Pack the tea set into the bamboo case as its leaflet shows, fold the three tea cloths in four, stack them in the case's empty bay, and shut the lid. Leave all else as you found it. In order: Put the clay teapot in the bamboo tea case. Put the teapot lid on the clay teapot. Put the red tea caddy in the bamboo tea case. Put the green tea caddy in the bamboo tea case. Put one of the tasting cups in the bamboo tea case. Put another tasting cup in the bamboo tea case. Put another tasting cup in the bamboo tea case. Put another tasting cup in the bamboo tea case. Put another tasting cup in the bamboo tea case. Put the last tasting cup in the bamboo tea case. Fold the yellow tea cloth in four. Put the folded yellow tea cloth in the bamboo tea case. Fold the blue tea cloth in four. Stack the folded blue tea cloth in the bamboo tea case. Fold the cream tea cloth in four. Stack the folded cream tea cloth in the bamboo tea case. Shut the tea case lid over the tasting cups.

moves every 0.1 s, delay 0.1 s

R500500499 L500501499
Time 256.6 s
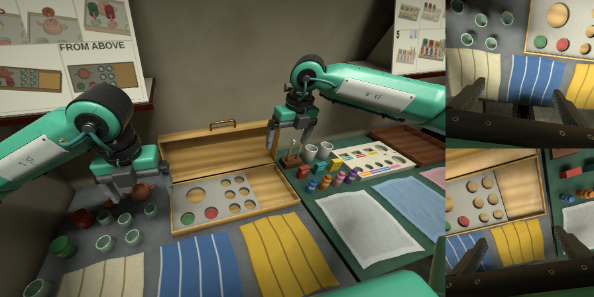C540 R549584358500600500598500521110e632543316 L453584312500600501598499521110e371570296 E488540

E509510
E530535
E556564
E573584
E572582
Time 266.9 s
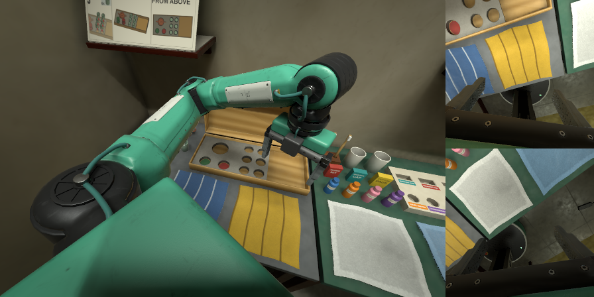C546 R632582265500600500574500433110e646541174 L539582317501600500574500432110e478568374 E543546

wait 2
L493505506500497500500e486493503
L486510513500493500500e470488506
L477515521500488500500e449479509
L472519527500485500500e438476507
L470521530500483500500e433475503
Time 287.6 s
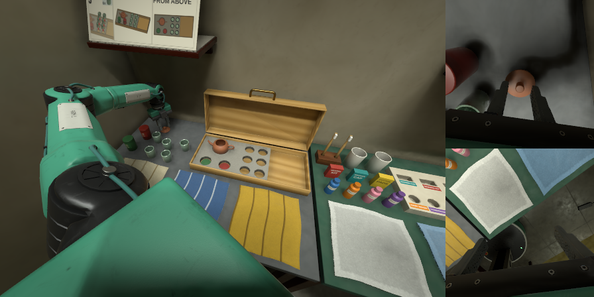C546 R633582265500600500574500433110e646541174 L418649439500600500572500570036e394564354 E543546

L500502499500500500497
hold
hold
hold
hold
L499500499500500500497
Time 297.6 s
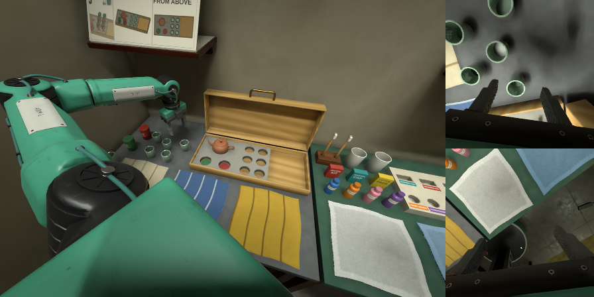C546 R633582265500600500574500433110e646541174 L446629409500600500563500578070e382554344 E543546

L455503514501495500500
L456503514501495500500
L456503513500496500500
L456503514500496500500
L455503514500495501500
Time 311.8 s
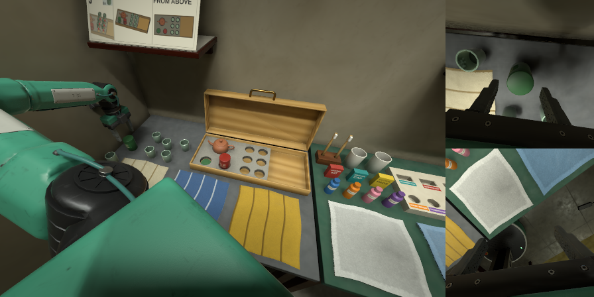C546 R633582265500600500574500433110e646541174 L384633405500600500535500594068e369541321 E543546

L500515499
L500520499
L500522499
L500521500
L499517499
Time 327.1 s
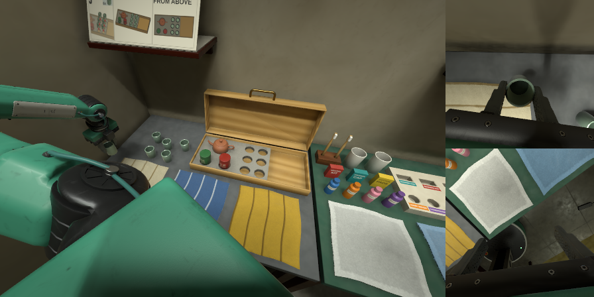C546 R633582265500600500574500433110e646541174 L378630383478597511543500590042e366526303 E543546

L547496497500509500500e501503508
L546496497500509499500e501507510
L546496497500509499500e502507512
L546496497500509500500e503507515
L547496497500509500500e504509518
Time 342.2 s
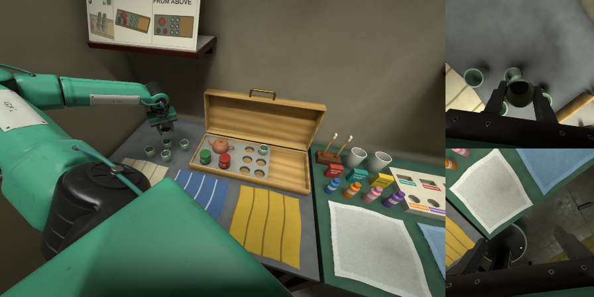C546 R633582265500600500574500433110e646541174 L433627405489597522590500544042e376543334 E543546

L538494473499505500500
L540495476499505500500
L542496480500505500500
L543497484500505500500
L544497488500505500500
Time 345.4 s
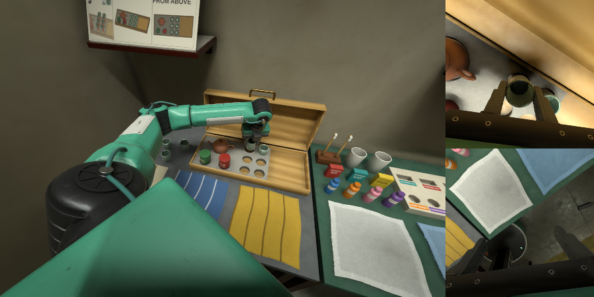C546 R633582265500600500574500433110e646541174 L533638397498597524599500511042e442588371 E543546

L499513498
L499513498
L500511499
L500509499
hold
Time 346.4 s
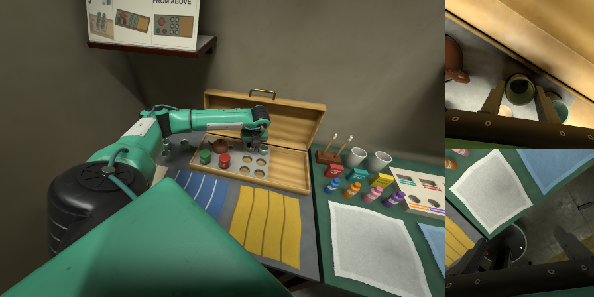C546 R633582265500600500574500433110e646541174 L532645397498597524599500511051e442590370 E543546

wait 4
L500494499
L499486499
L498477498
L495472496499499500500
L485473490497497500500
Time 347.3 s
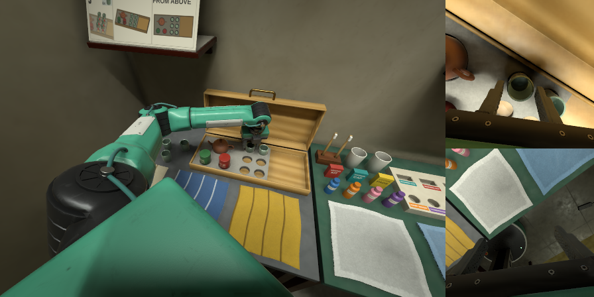C546 R633582265500600500574500433110e646541174 L532641397498597524599500511051e441588371 E543546

L474478484495496499500
L466483481494495499500
L461487482493494499500
L458492488494494499500
L456498495494494500500
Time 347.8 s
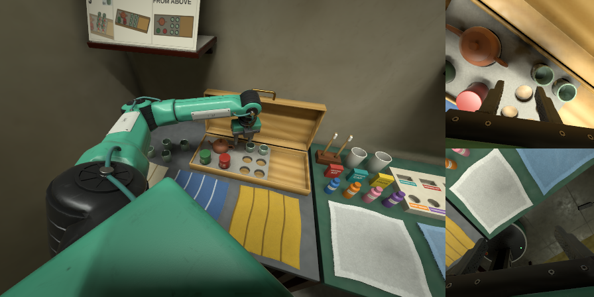C546 R633582265500600500574500433110e646541174 L519629389498599516598499518051e428582370 E543546

L454501499495495500500
L454502501496495499500
L454501502496495499500
L454501502496495499500
L454502502496495499500
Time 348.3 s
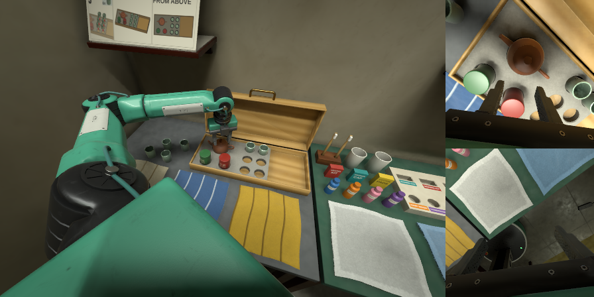C546 R633582265500600500574500433110e646541174 L496628389498600508596500527051e407574362 E543546

L454502502496495499500
L454502502497496499500
L454502503497496499500
L455504507
L456506511499498500500
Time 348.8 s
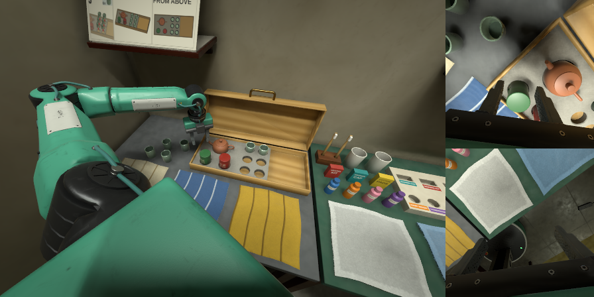C546 R633582265500600500574500433110e646541174 L472629390500600501594499535051e389560351 E543546

L457508513
L457508514
L457508515
L457508515500499500505
L458509515500497500500
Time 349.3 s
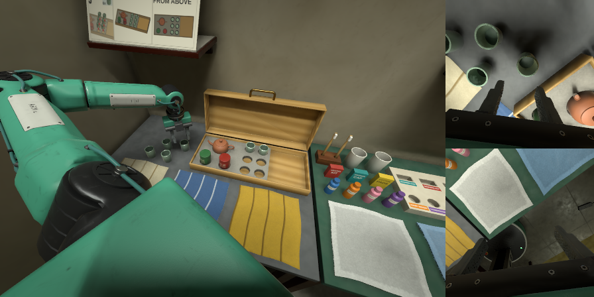C546 R633582265500600500574500433110e646541174 L452632396500600500593500536051e381549342 E543546

L460510515500495500503e494495492
L468510512500494500500e496499495
L477507509500495500500e498499497
L487505504500497501500e500497499
Le500500500
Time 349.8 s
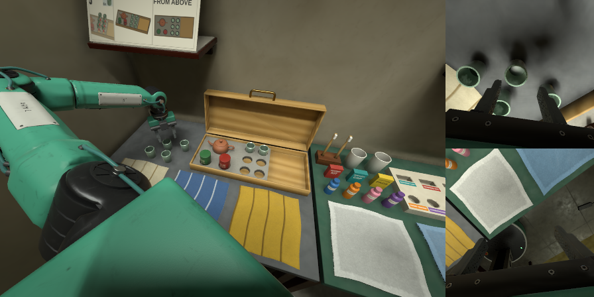C546 R633582265500600500574500433110e646541174 L433637404501600500590499543060e378546338 E543546

hold
hold
L499506499
L499511499500500500497
L498517500
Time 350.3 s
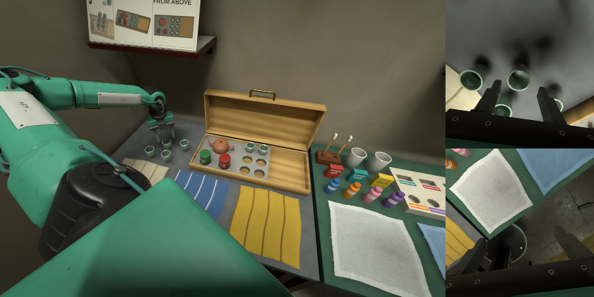C546 R633582265500600500574500433110e646541174 L431638405500600500590500544060e378546338 E543546

L498521501
L498520501
L498515500
L499507500
hold
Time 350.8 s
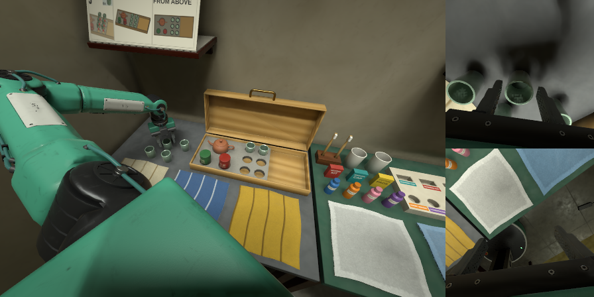C546 R633582265500600500574500433110e646541174 L430647405500600500590500544057e380549340 E543546

hold
hold
L499500499500500500497
hold
L500501499500500500497
L500501499
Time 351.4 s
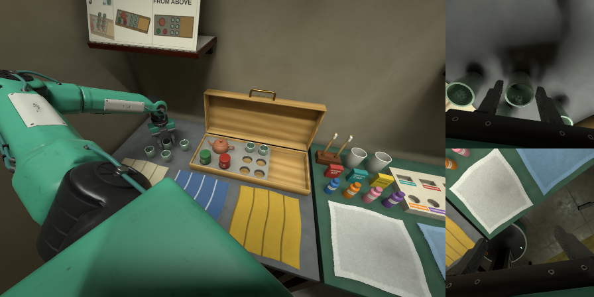C546 R633582265500600500574500433110e646541174 L430648406500600500590500544054e380549341 E543546

L500500499500500500497
hold
L500500499501500500497
hold
L499501499500500500497
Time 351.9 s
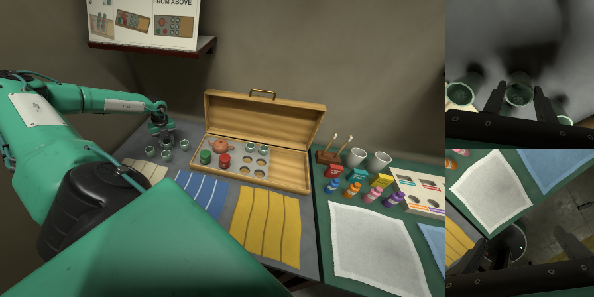C546 R633582265500600500574500433110e646541174 L430648405500600500590500544044e380549341 E543546

hold
L499501499500500500497
hold
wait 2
L500493500
L501484499
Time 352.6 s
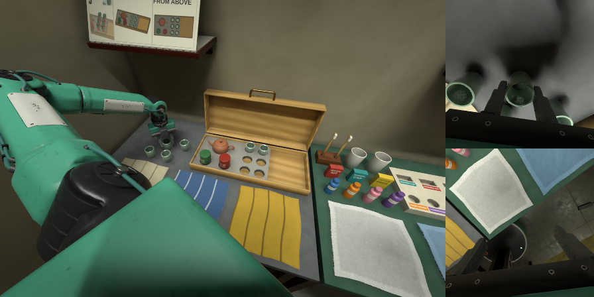C546 R633582265500600500574500433110e646541174 L430647405500600500590500544042e380549341 E543546

L501473499
L503467498
L508466495500501500500
L515472489
L525481482500502500500
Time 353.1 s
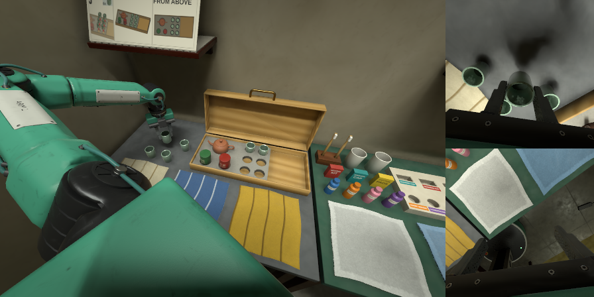C546 R633582265500600500574500433110e646541174 L432633404500600500590500544042e378545337 E543546

L533486477500503500500
L537489474500504499500
L538490473500503499500
L538491473499503500500
L538491474499504500500
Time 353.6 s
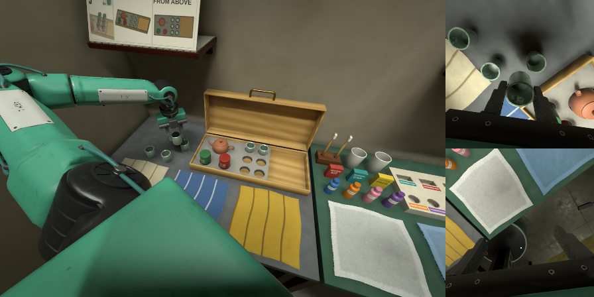C546 R633582265500600500574500433110e646541174 L448626394500600501592500540042e378545338 E543546

L539493478500504500500
L541495482500503500500
L543498485500503500500
L545500487500504499500
L546501488500504499500
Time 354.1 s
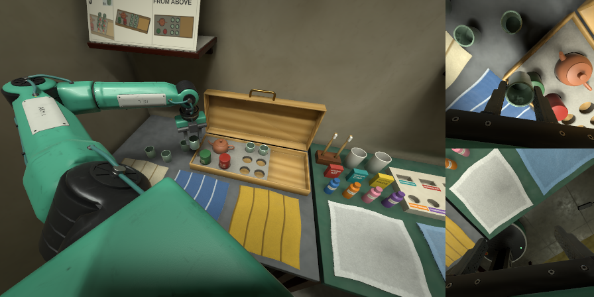C546 R633582265500600500574500433110e646541174 L471623383500600500594500533042e385555347 E543546

L545500488500504500500
L545500489500503500500
L545500488500503500500e538526524
L545500488500504499500
L545500489501504499500
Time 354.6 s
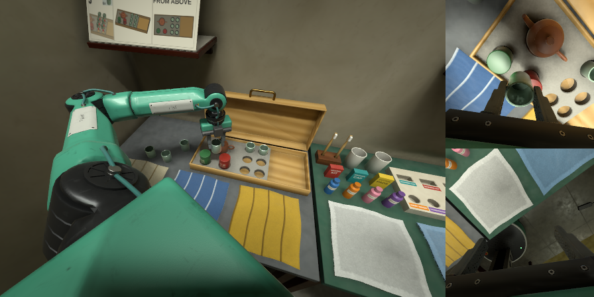C546 R633582265500600500574500433110e646541174 L493623378500600500596500528042e402571359 E543546

L544502490500503500500
L545504493500503500500
L545507497
L545510501500502500500
L544511503500502500500
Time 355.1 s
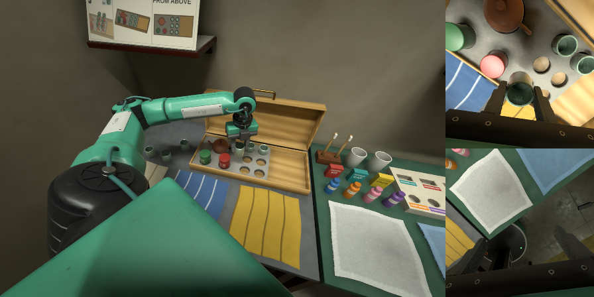C546 R633582265500600500574500433110e646541174 L517624374500600500597500523042e425582368 E543546

L544512504501502499500
L543512504
L539514503501501499500
L528517503500501500500
L516520502
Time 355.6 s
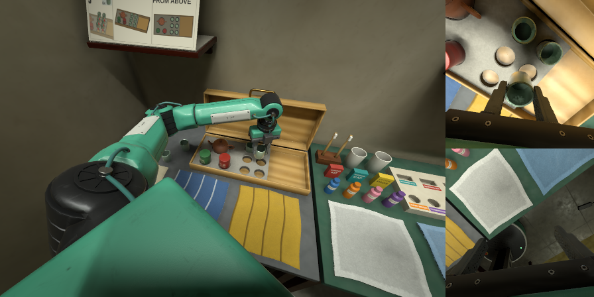C546 R633582265500600500574500433110e646541174 L541631376500600500598500520042e447589371 E543546

L507519501
L503515501
hold
L499503499
hold
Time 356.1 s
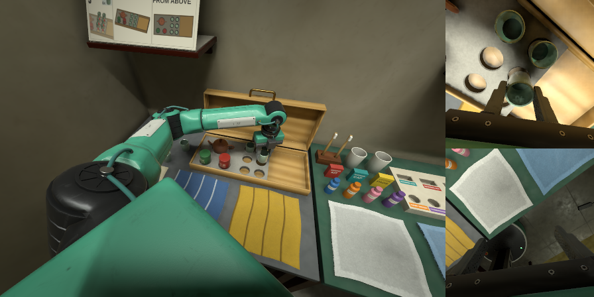C546 R632582265500600500574500433110e646541174 L544638377500600500598500519042e452592371 E543546

hold
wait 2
L500502499
L500504499
L499507498
L499509498
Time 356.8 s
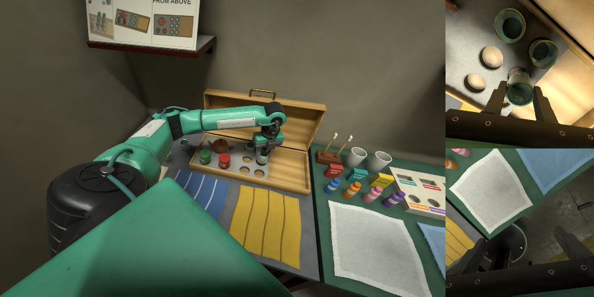C546 R633582265500600500574500433110e646541174 L544639377500600500598500519042e452592371 E543546

L499512498
L499513499
L499512499
L500509499
L500505499
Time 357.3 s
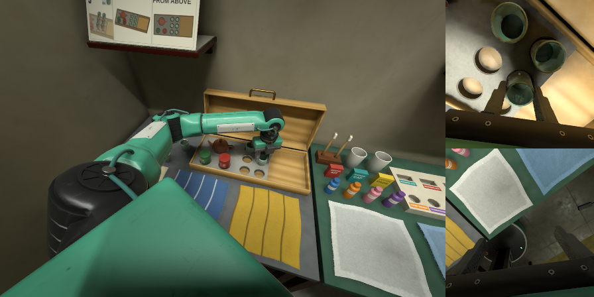C546 R633582265500600500574500433110e646541174 L544644377500600500598500519042e451594370 E543546

hold
hold
L500501499500500500509
hold
hold
hold
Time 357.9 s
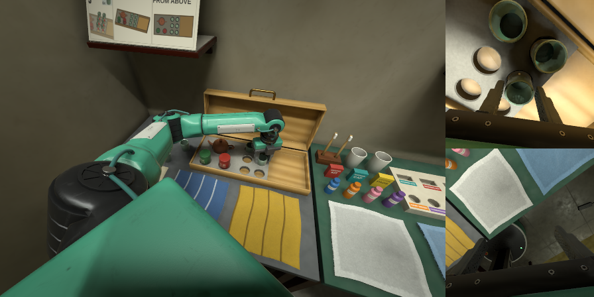C546 R633582265500600500574500433110e646541174 L544645376500600500598500519051e452595370 E543546

hold
hold
L499500500
hold
L498500500
L498500500
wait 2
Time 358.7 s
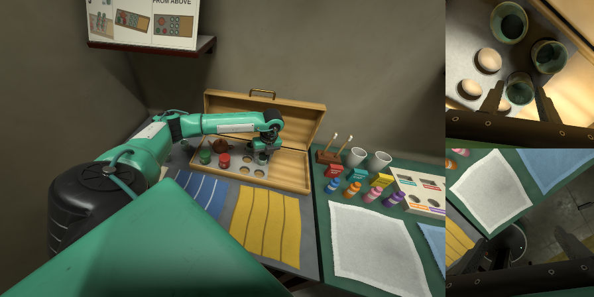C546 R633582265500600500574500433110e646541174 L544645377500600500598500519051e451595370 E543546

L499493499
L499485499
L497476498
L492472497
L480474497
L467480496
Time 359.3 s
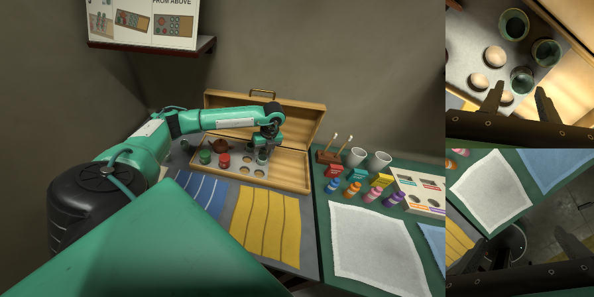C546 R633582265500600500574500433110e646541174 L542636376500600500598500519051e450591371 E543546

L457485496
L454488496
L453493498500498500500
L453497500500496500500
L452500502499495500500
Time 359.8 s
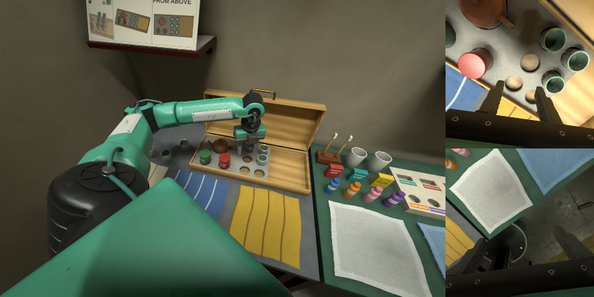C546 R633582265500600500574500433110e646541174 L522628375500600501598500520051e429584369 E543546

L451501503499495500500
L451501503500495501500
L452501503500495501500
L452501503500495500500
L452501503500495500500
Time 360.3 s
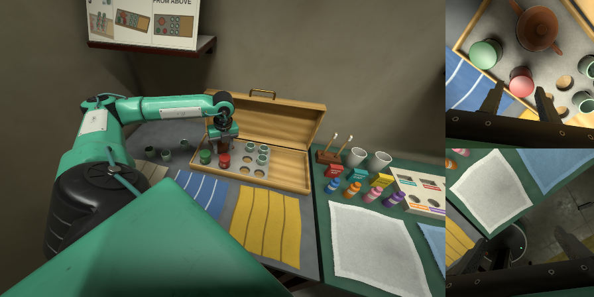C546 R633582265500600500574500433110e646541174 L497628376500600500596500529051e405574361 E543546

L452501502500495500500
L452501503499496500500
L452502503499496500500
L452502504500496500500
L453503507500497500500
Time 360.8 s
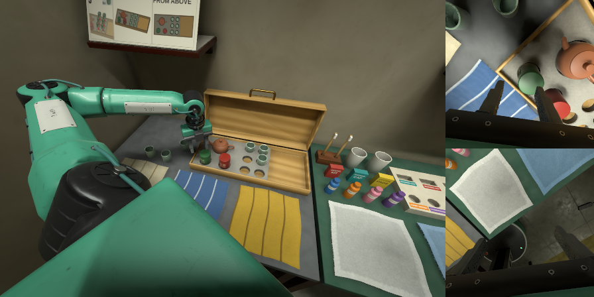C546 R633582265500600500574500433110e646541174 L475629378500600500593500536051e386557348 E543546

L453504509
L454505511500499500500
L453506511
L454506511
L454506511e491485482
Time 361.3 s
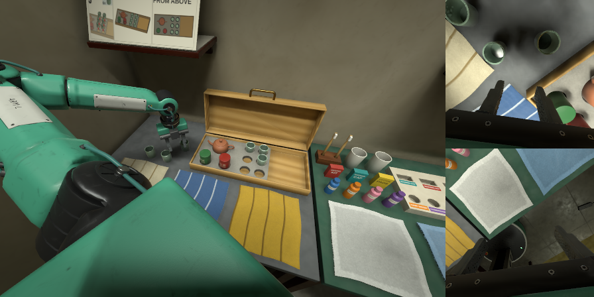C546 R633582265500600500574500433110e646541174 L448631383500600500592500539051e377540335 E543546

L454506511
L454507512500499500505
L454509512500495501500
L456510512500492501504
L464509509501491500500
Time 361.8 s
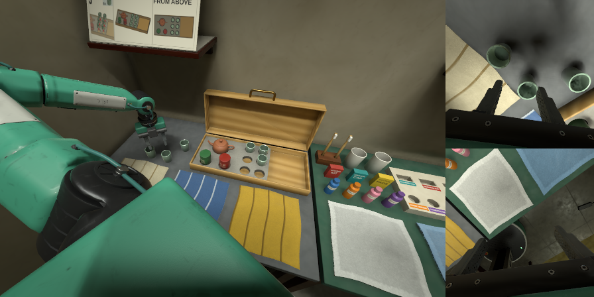C546 R633582265500600500574500433110e646541174 L427634389500600500592500540056e374533327 E543546

L474507506501492500500
L486504503500495500500
hold
hold
hold
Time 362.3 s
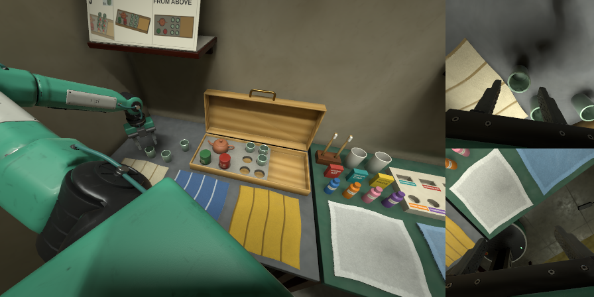C546 R633582265500600500574500433110e646541174 L413637393500600500586500552060e373532326 E543546

hold
hold
L500501499
L501501498
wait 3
L499505499
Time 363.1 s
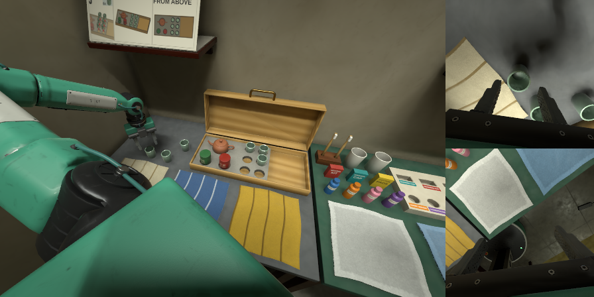C546 R633582265500600500574500433110e646541174 L413638392500600500586500551060e373532326 E543546

L499511499500500500497
L499518499
L499521500
L499519500
L499515499
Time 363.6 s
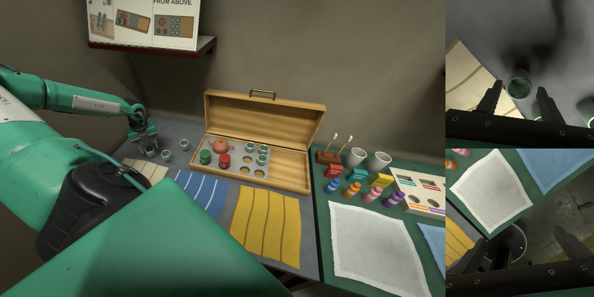C546 R633582265500600500574500433110e646541174 L413645393500600500586500551057e374534328 E543546

L499508499
L499503499501500500497
L500500499501500500497
hold
hold
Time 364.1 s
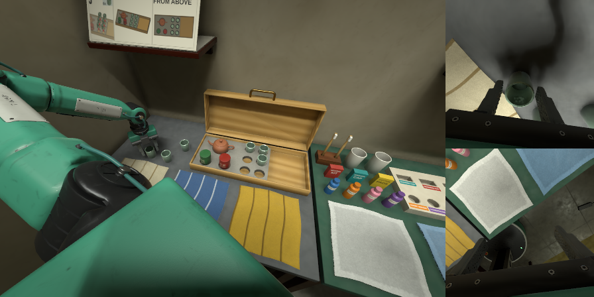C546 R633582265500600500574500433110e646541174 L413648392500600500586500551054e375536330 E543546

hold
L499500499500500500497
hold
L500501499500500500497
L500501500
L500501500500500500497
